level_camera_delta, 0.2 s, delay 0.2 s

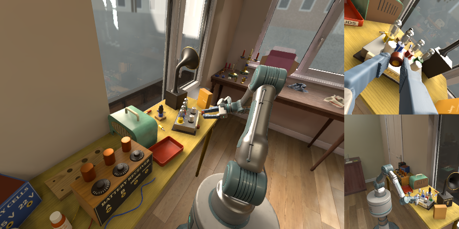R 272 564 889, -89 39 21, 8 -32 94, 27. Base. Camera 1645, 5 56 83, 100 -9 0

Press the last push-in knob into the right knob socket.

R549565565490516513473 B500500500
